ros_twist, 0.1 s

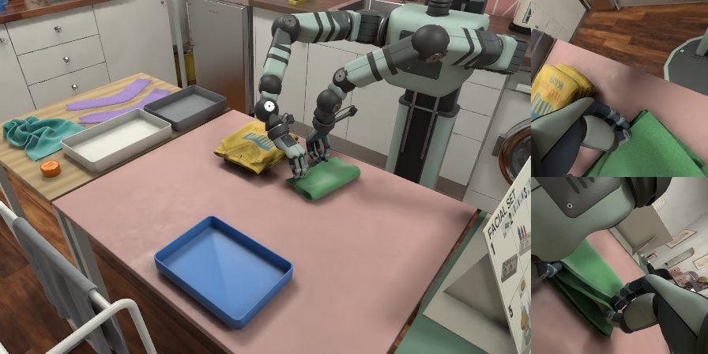R 569 -132 842, 3 18 -98, 21 96 19, 13, tips 13 27 104, 18 52 105, 3 53 105, -11 53 102. L 446 -119 832, 8 43 -90, 18 88 44, 1, tips 14 -35 103, 18 -47 105, 3 -48 105, -11 -43 102. Base. Camera 1379 400 1534, -63 -51 -59, -63 78 0

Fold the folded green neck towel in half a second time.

right_twist: {linear: {x: -0.006, y: -0.016, z: 0.009}, angular: {x: -0.15, y: 0.02, z: 0.01}}
right_gripper: {position: 0.020}
right_thumb: {thumb_x: 0.008, thumb_y: -0.035, thumb_z: 0.003}
right_index: {index_x: 0.000, index_y: 0.034, index_z: -0.003}
right_middle: {middle_x: -0.008, middle_y: 0.032, middle_z: -0.002}
right_ring: {ring_x: 0.000, ring_y: 0.028, ring_z: 0.000}
left_twist: {linear: {x: 0.000, y: 0.000, z: 0.000}, angular: {x: 0.00, y: 0.00, z: 0.00}}
left_gripper: {position: 0.000}
left_thumb: {thumb_x: 0.000, thumb_y: 0.000, thumb_z: 0.000}
left_index: {index_x: 0.000, index_y: 0.000, index_z: 0.000}
left_middle: {middle_x: 0.000, middle_y: 0.000, middle_z: 0.000}
left_ring: {ring_x: 0.000, ring_y: 0.000, ring_z: 0.000}
cmd_vel: {linear: {x: 0.000, y: 0.000}, angular: {z: 0.00}}
